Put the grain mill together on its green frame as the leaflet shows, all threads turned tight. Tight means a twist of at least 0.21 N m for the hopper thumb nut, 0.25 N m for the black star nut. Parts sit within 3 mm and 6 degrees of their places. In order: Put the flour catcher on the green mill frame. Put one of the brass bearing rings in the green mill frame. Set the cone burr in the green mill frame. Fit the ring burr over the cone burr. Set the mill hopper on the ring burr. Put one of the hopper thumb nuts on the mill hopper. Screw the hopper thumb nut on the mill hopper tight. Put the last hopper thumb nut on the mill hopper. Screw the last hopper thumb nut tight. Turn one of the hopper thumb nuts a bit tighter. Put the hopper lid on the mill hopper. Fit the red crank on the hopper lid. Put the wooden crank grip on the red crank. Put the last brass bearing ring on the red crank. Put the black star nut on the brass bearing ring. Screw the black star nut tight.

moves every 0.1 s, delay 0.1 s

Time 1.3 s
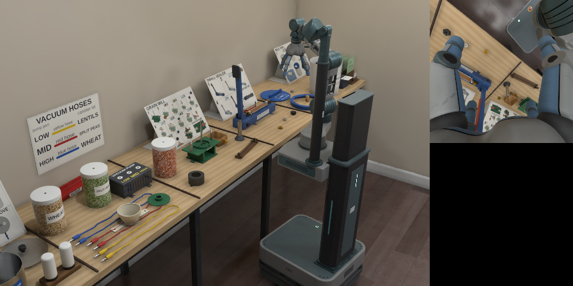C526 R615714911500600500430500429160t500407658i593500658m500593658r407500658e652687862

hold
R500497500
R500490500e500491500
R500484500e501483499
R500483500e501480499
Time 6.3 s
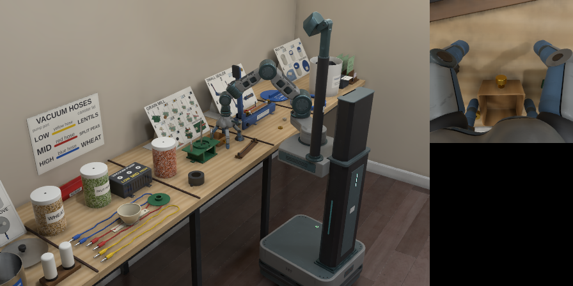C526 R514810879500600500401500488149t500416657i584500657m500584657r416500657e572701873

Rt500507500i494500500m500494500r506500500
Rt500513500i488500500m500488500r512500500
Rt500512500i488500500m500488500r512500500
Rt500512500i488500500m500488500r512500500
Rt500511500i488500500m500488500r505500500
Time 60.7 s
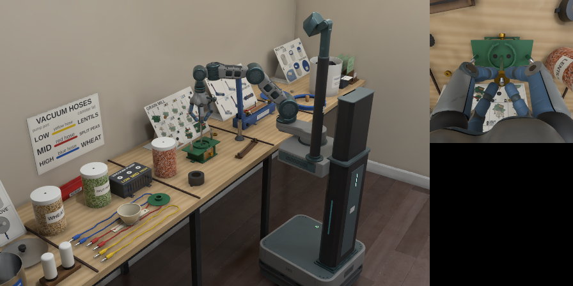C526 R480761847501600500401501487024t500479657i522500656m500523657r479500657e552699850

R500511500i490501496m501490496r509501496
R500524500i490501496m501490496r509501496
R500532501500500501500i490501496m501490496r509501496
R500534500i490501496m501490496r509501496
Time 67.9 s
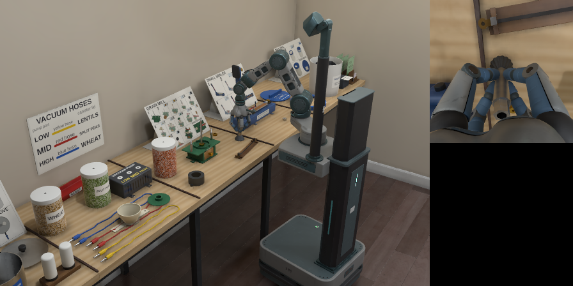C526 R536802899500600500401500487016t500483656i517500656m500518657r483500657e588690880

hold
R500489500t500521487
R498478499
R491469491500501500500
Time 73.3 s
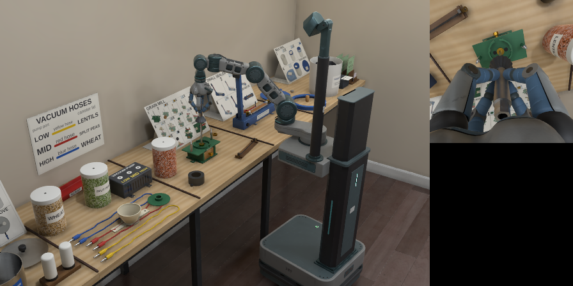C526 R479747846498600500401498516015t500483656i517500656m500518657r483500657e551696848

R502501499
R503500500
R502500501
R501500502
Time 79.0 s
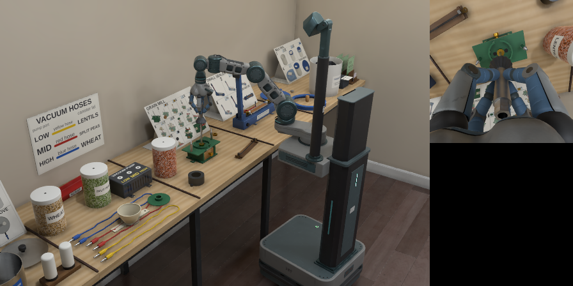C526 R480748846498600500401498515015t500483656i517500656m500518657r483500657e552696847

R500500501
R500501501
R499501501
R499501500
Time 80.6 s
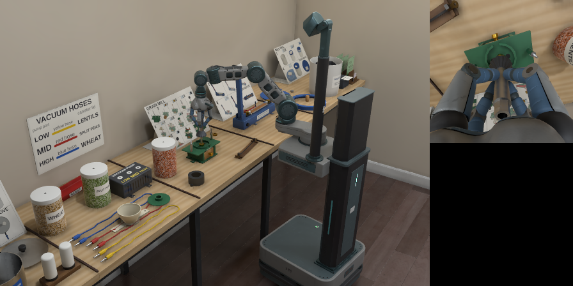C526 R480772846498600500401498515015t500483656i517500656m500518657r483500657e552697849

R500524500
R500518500
R500513500t500519490i467499477m500465474r534499476
R500510500
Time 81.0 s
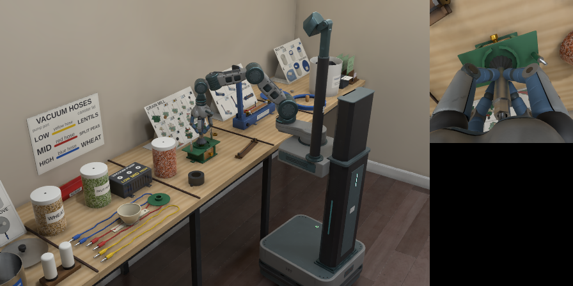C526 R480781846498600500401498515015t500483656i517500656m500518657r483500657e551699849

R500504500i467499477r534499476
Ri467499477r534499476
Ri467499477r534499476
Ri467499477r534499476
Ri467499477r534499476
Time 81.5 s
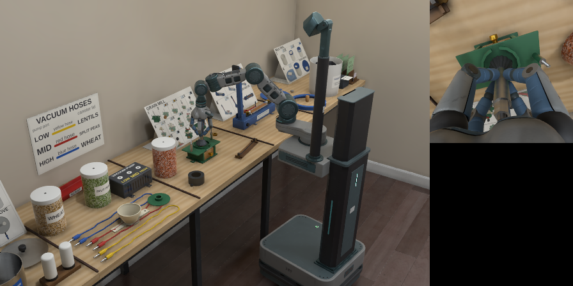C526 R480782846498600500401498515016t500483656i517500657m500518657r483500657e551699850

R500499500i467499477r534499476
Ri467499477r534499476
Ri467499477r534499476
Ri467499477r534499476
R500500500t500512494i479499488m500477486r522499487
Rt500502499i496500498m500496498r504500498
Rt500498500i502500500m500502500r498500500
Rt500496500i504500500m500504500r496500500
Rt500492500i508500500m500507500r492500500
Rt500486500i514500500m500514500r486500500
Rt500489500i511500500m500511500r489500500
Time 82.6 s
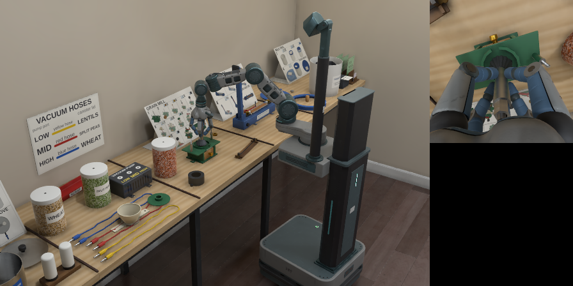C526 R480782846498600500401498515028t500476657i523500657m500523657r476500657e551699849

Rt500494500
Rt500499501i502500501
Rt500500501
R500496500
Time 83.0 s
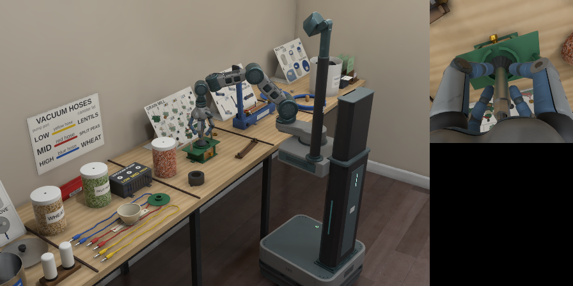C526 R480782846498600500401498515046t500468657i533500657m500533657r467500657e551699849

R500488500
R500477500500500499500
R500465500
R501456499t500490500i510500500m500509501r490500501
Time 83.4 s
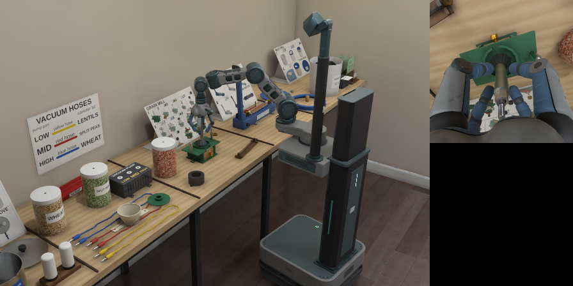C526 R479773846499600500401499515046t500468658i532500658m500533657r467500657e552697849

R504448497500498499500t500478500i522500500m500521501r479500501
R510448490499491499500t500468500i532500500m500532501r468500501
R523459478499480500500t500464500i537500500m500538500r463500500
R535474467498470501500t500473499i529500499m500529499r471500499
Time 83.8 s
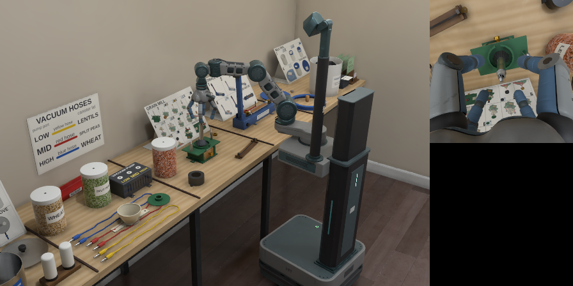C526 R484753842499600499400499501107t500435658i562500659m500562659r438500659e557692848

R543489461497465502500t500485499
R543500457497462503500
R539506455497459503500
R527511454497458504500
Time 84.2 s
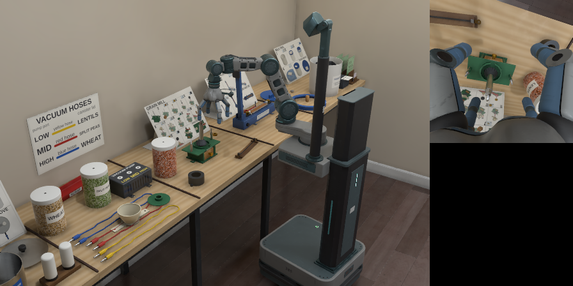C526 R501750824496600494414494449139t500421657i579500658m500579657r421500657e573685847

R505520454498458504500
R486527455498458505500
R473530457498460505500
R467530460498462506500
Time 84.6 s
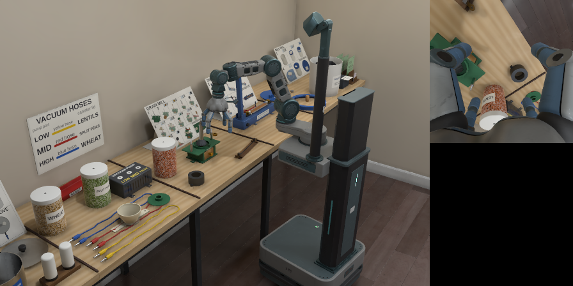C526 R498760805494599489459487410139t500421657i579500657m500579657r421500657e567688841

R465531461499463507500
R465532461499464508500e466528479
R466531463499465509500
R471531470499471508500
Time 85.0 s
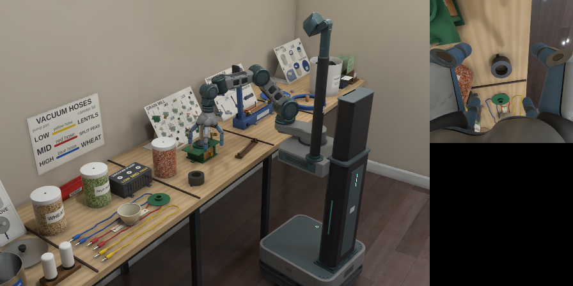C526 R483773789492598484513485402139t500421657i579500657m500579657r421500657e552699831

R481531481499482505500
R491526491500492503500
R497514499
hold
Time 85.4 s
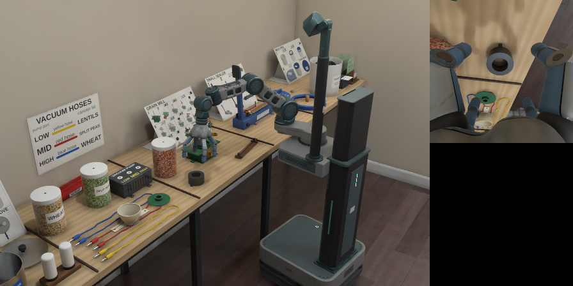C526 R478783783491598482531486406139t500421657i579500657m500579657r421500657e547705827

R500500500
hold
R500501500
R500513501
R500528501499501500500
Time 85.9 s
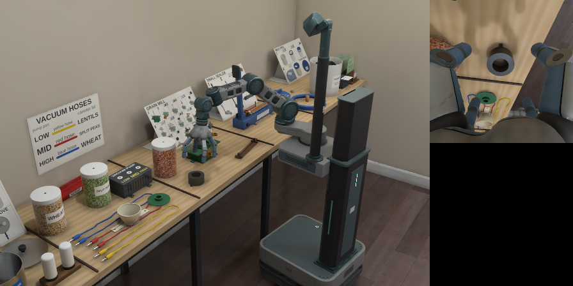C526 R478784783490598482530486406139t500421657i579500657m500579657r421500657e547706827

R499539502499502500500
R499541502
R500539501
R500535500500501501500
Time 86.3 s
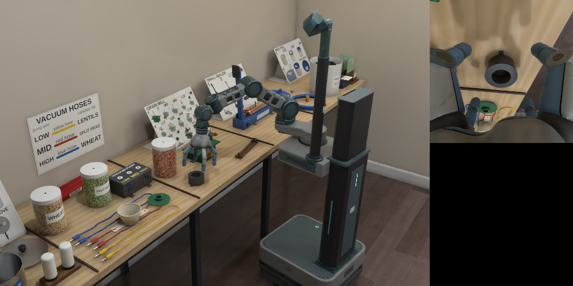C526 R478800784490598481529485405139t500421657i579500657m500579657r421500657e544711826

R500527501
R501518501
R500509501500500500500
R500504500
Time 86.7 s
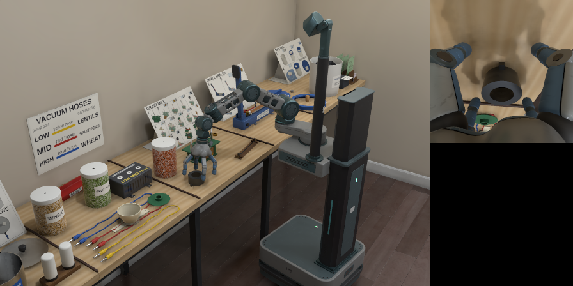C526 R478810784490598482528485405139t500421657i579500657m500579657r421500657e542715826

hold
Rt500504500i496500500m500496500r504500500
Rt500505500i495500500m500495500r505500500
Rt500505500i495500500m500495500r505500500
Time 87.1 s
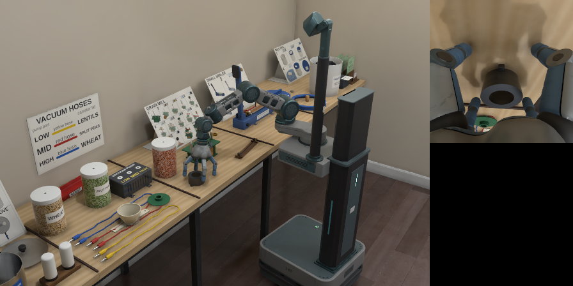C526 R478811784490598482528485405134t500424657i577500657m500576657r424500657e542715825

Rt500505500i495500500m500495500r505500500
Rt500505500i495500500m500495500r505500500
Rt500505500i495500500m500495500r505500500
Rt500505500i495500500m500495500r505500500
Rt500505500i495500500m500495500r505500500
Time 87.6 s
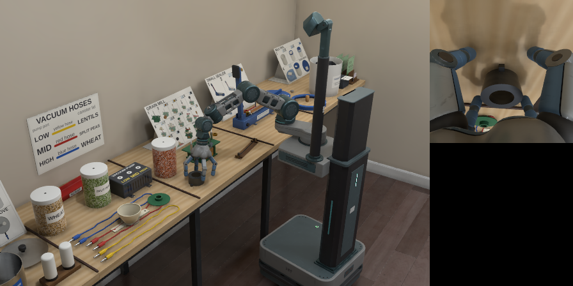C526 R478811784490598482528485405119t500431657i570500657m500569657r430500657e542715825

Rt500505500i495500500m500495500r505500500
Rt500505500i495500500m500495500r505500500
Rt500505500i495500500m500500501r501500500
Rt500505500i495500500m500501500
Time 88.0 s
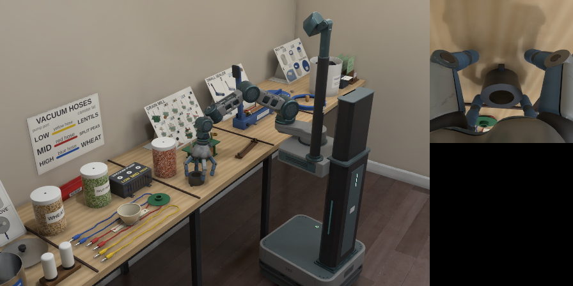C526 R478811784490598482528485405111t500438657i564500657m500568658r433500657e542715825

Rt500505500i495500500
Rt500505500i495500500
Rt500505500i495500500
Rt500505500i495500500
Rt500505500i495500500
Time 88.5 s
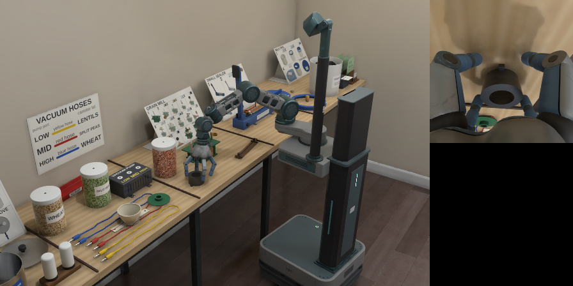C526 R478811784490598482528485405105t500444657i558500657m500568657r433500657e542715825

Rt500505500i495500500
Rt500505500i495500500
Rt500505500i495500500
Rt500505500i495500500
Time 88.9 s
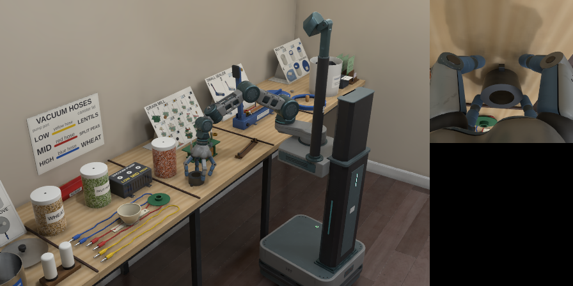C526 R478811784490598482528485405099t500450657i553500657m500568657r433500657e542715825

Rt500505500i495500500
Rt500505500i495500500
Rt500505500i495500500
Rt500505500i495500500
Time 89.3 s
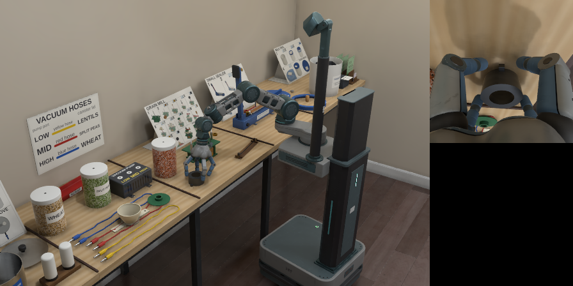C526 R478811784490598482528485405093t500456657i547500657m500568657r433500657e542715825

Rt500505500i495500500
Rt500505500i495500500
Rt500505500i495500500
Rt500505500i495500500
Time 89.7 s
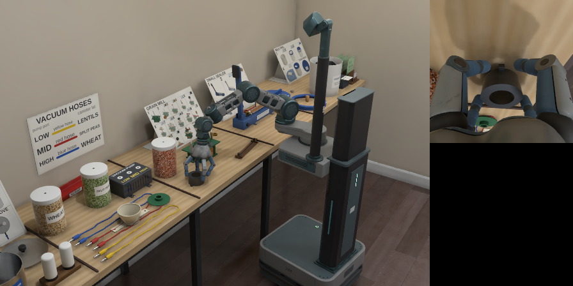C526 R478811784490598482528485405087t500462657i542500657m500568657r433500657e542715825

Rt500505500i495500500
Rt500505500i495500500
Rt500505500i495500500
Rt500505500i495500500
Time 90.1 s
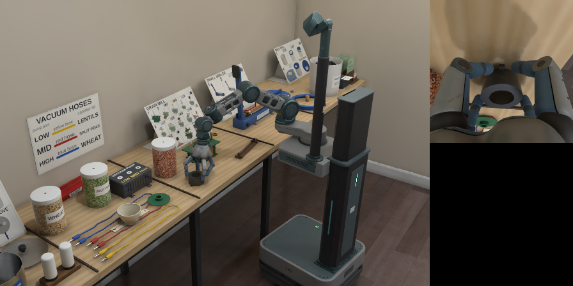C526 R478811784490598482528485405081t500469657i536500657m500568657r433500657e542715825

Rt500505500i495500500
Rt500505500i495500500
Rt500505500i495500500
Rt500505500i495500500
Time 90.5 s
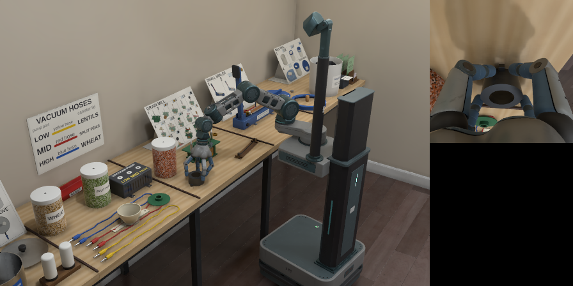C526 R478811784490598482528485405074t500475657i530500657m500568657r433500657e542715825

Rt500505500i495500500
Rt500505500i495500500
Rt500505500i495500500
Rt500505500i495500500
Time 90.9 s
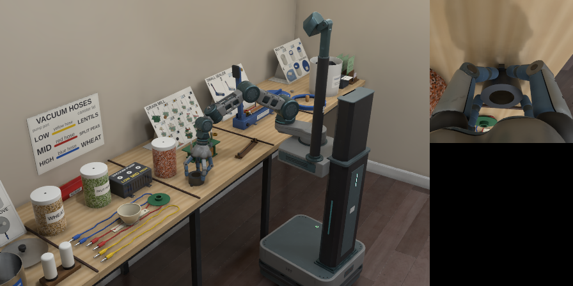C526 R478811784490598482528485405069t500481658i524500657m500568657r433500657e542715825

Rt500499500i495500500
Rt500499499i495500500
Ri495500500
Ri495500500
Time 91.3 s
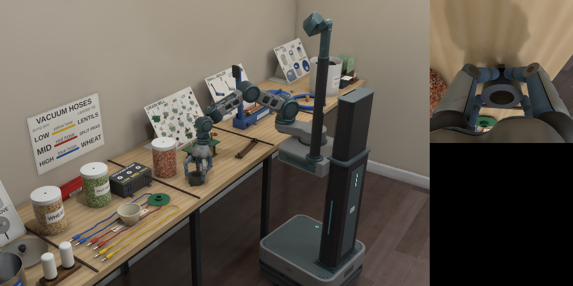C526 R478811784490598482528485405069t500481657i519500658m500569657r433500657e542715825

Rt500508497i489500494m500486500r513500500
Rt500516492i477500485m500470498r530500497
Rt500523486i466500475m500456493r544500492
Rt500521487m500457492r544500491
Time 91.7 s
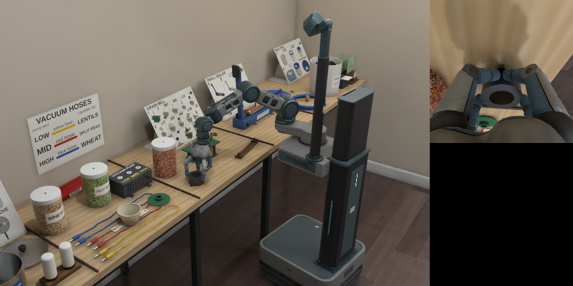C526 R478811784490598482528485405061t500486655i515500656m500566657r435500657e542715825

Rt500519489i470500479m500457492
Rt500517490i472500480r544500491
Rm500456492
Ri472500481
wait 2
R500488500
R500476500500502500500i473501481m499457491r544501490
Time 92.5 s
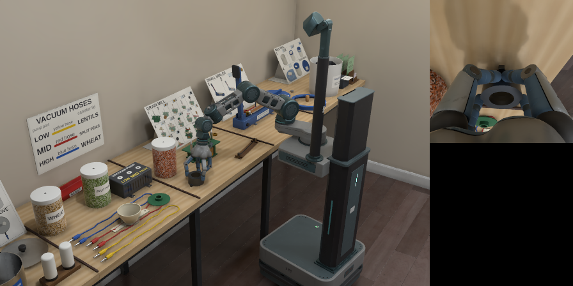C526 R478810784490598482528485405059t500487654i513500655m500566657r435500657e542714825

R500462500500510498500i473501482m499457492r544501491
R501453500500520495500i473501482m499457492r544501491
R500450499501531493500i473501482m499457492r544502491
R499450499502539492500i473501482m499457491r544502490
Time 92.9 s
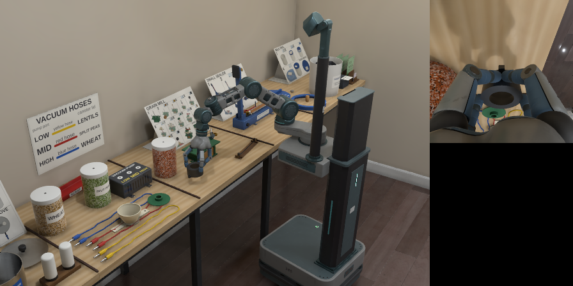C526 R478793784492599486501486401059t500487654i513500655m500566657r435500657e545708825

R500452499503543492500t500516491i474502483m499457492r544502491
R500452500503545493500i474502483m498457492r544502491
R500452501503545495500i474502483m498457492r544502491
R500452505504544496500i474502483m498457492r544502491
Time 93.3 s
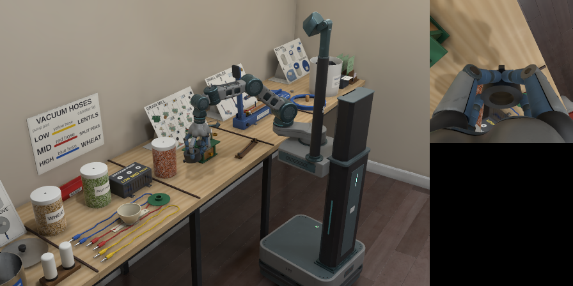C526 R478774784497600494440493420059t500487655i513500655m500566657r435500657e545703819

R503455518505540498500i474502483m498457492r544502491
R505458532505534501500i474502483m498457491r544503490
R509465546504525504500i474502483m498457491r544503490
R512473554504517505500i475503484m498457492r544503491
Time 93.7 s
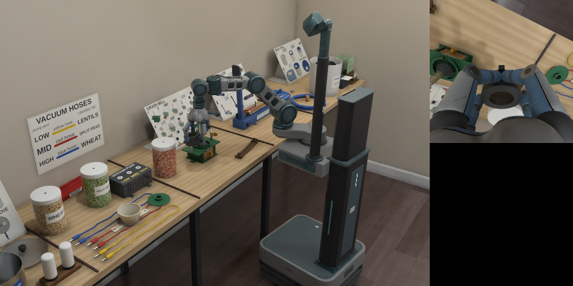C526 R479757796496600502409498458059t500487655i513500655m500566657r435500657e550697816

R512479560504512506500i475503484m498457492r544503491
R512480562504511507500t499515491i475503484m497457492r544503491
R512480562504511507500t499515491i475503484m497457491r544503490
R511479559503510506500t499515491i475503484m497457491r544503490
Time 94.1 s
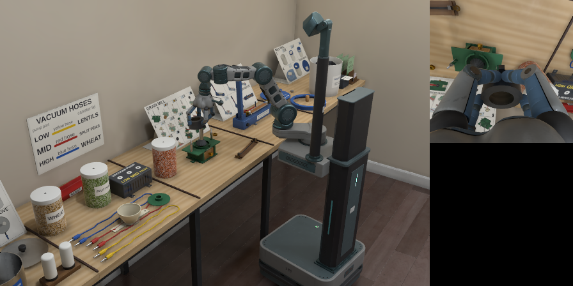C526 R484749821489599508404491474060t500487655i513500655m500566657r435500657e560688826

R510483554503509506500t499515491i475503484m497457491r544503490
R509488548503509506500t499515491i476503484m497457491r544503490
R506500531503506504500i476503484m497457491r544504490
R503513513t499515492i476503485m497457491r544504490
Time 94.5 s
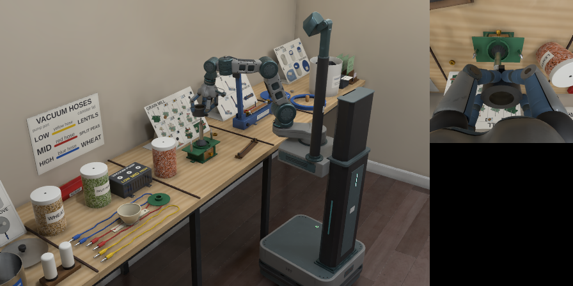C526 R487745841483598512402485486060t500487655i514500655m500566657r435500657e567685834

R501513501501500501500t499515492i476503485m497457491r544504490
R501504500t499515492i476503485m497456491r544504490
Rt499515491i476503485m497456491r544504490
Ri477504486m497456491r544504490
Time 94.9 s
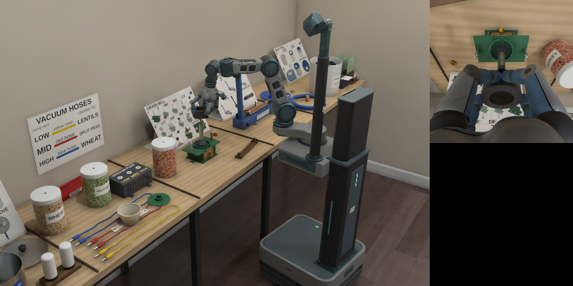C526 R487749841483598512402485486060t500487655i514500656m500566657r435500657e568685836

Rt499515492i477504486m497456491r544504490
R501505499t499514492i477504486m497456491r545504490
R502519499t499514492i477504486m497456491r545504490
R503532499t499514492i477504486m497456491r545504490
R502538499t499514492i477504486m497456491r545504490
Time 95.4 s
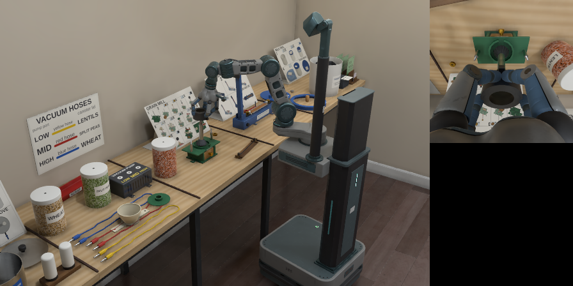C526 R487755841483598513402485486060t500487655i514500656m500566657r435500657e569685837

R501540499t499514492i477504486m497456491r545504490
R501540499t499514492i478504486m496456490r545504489
R501540500t499514492i478504486m496456490r545504489
R501539501t499514492i478504486m496456490r545504489
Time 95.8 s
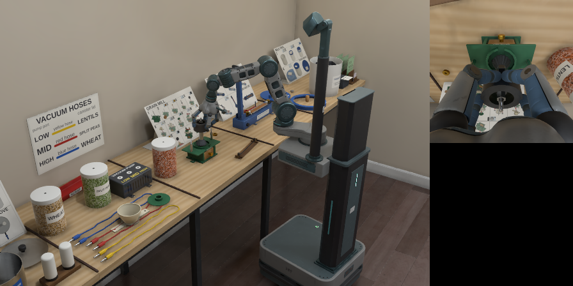C526 R487773841484598513402485486060t500487655i514500656m500566657r435500657e565686838

R501535500t499514492i478504487m496458491r543505490
R501527500t499514492i478504487m496458491r543505490
R501517500t499513492i479504487m496457491r544505490
R501506500t499513492i479504487m496457490r544505489
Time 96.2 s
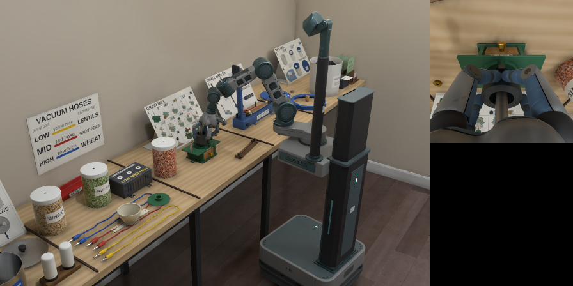C526 R487788841483598512402485486060t500487655i514500656m500566657r435500657e560689838

Rt499513493i479505488m496457491r544505490
Rt499513493i479505488m496457491r543505490
Rt499513493i479505488m496458492r542505491
R501498500501500501500t499513492i479505487m496458491r542505490
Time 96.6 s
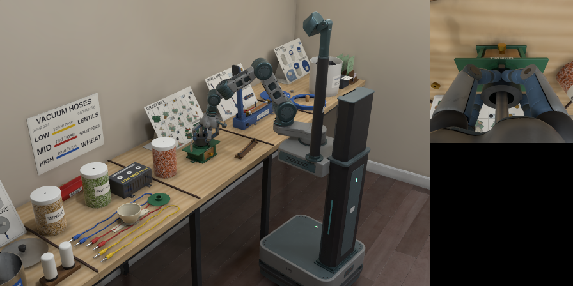C526 R487789841483598512402485486060t500487655i514500656m500566657r435500657e560689838

R501499500t499513493i479505488m496457491r543505491
R501501499t499513493i479505488m496457491r543505490
R500502499t499513493i480505488m496458491r543505490
R500502499t499513493i480505488m496458491r542505490
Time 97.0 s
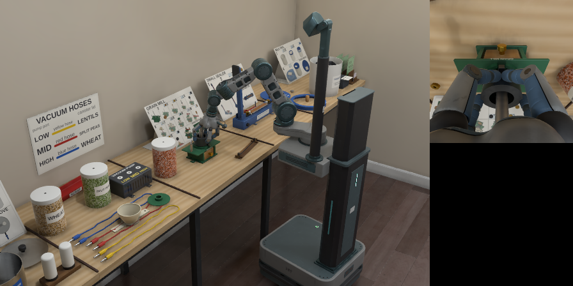C526 R487790841483598513402485486060t500486655i514500656m500565657r435500657e560689838

R501502500t499513493i480505488m496458491r542505490
R501502500t499513493i480505488m496457491r543505490
R501502500t499513493i480505488m496458491r543505490
R500502500t499512493i480505488m496458491r542505490
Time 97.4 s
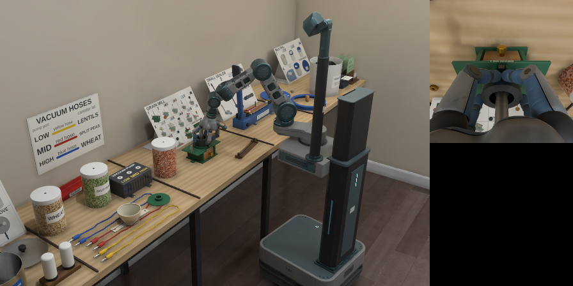C526 R487792841483598513402485486060t500486655i514500656m500566657r436500657e559690838

R501502500t499512493i480505488m496458491r542506490
R501501500t499512494i481505489m496458491r542506491
R501500500t499512494i481505489m496457491r542506490
R501497500t499512494i481506489m496457491r543506490
Rt499512493i481506489m495457490r542506490
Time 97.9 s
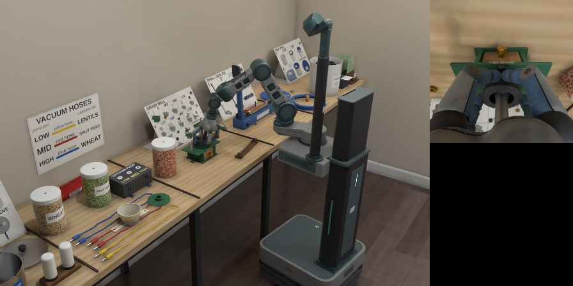C526 R487793841483598513402485486060t500487655i514500656m500566657r435500657e558690838

Rt499512493i481505489m495458491r542506490
Rt499512493i481505489m495458491r542506490
Rt499512494i481505489m495458491r542506490
Rt499512494i481505489m495458491r542506490
R500500500t499506497i489503495m497476498r524503498
Rt500501500i499500500m500498500r502500500
Rt500498500i502500500m500502500r498500500
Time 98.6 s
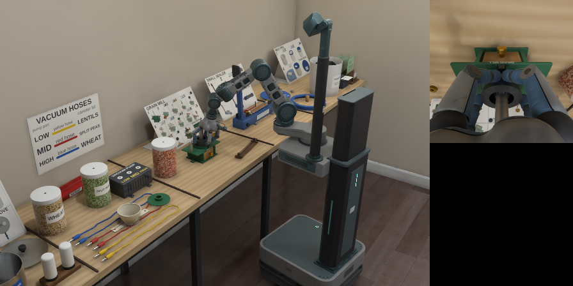C526 R487793841483598513402485486061t500486656i514500656m500567657r434500657e558690838

Rt500496500i504500500m500503500r497500500
Rt500484500i515500500m500508500r492500500
R500500500500499500500t500463501i540500500m500521499r479500499
Rt500457502i548500501m500521501r475500500
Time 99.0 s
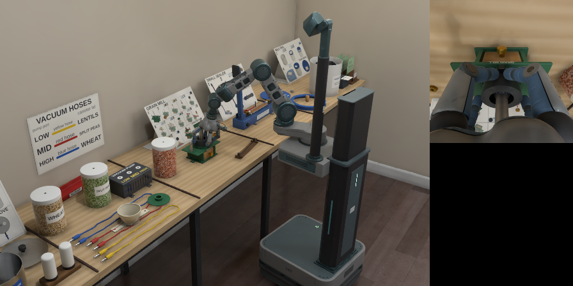C526 R487793841483598513402485485088t500469656i529500657m500576658r425500658e558690838

Rt500458503i549500500m500517500
Rt500468500i533500500m500509500r491500500
hold
Rm500501500
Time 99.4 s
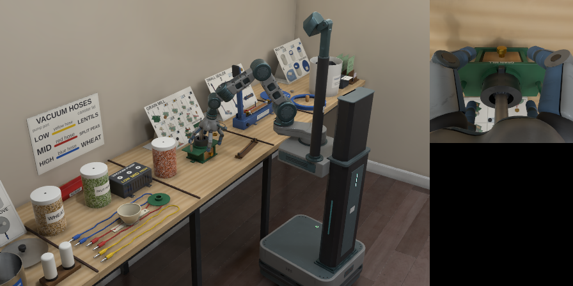C526 R487793841483598513402485485151t500423658i577500658m500594658r406500657e558690838

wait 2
Rr502500500
Rm500497500r505500500
Rm500494500r507500500
Rm500492500r508500500
Rm500491500r509500500
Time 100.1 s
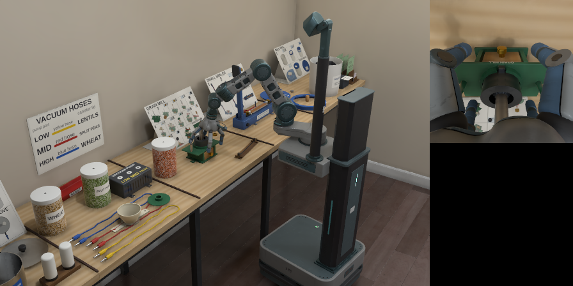C526 R487793841483598513402485485148t500421657i579500658m500588658r413500658e558690838

Rm500492500r507500500
hold
hold
hold
R501496499
